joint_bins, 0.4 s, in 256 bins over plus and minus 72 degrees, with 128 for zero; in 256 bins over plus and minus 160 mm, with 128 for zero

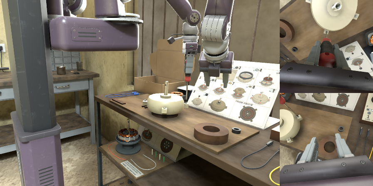R joints 40 34 37 115 120 43 -9, 388 -293 221, 58 28 -76, 45 -89 2, 46. L joints -31 52 20 63 0 44 -8, 490 -74 230, 0 0 -100, 63 78 0, 32. Torso joints 889. Base. Camera -242 -705 352, 57 78 -24, 81 -59 1

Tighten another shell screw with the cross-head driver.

128 128 128 128 128 128 128 125 129 129 128 127 128 129 37 61 128 128 128 128
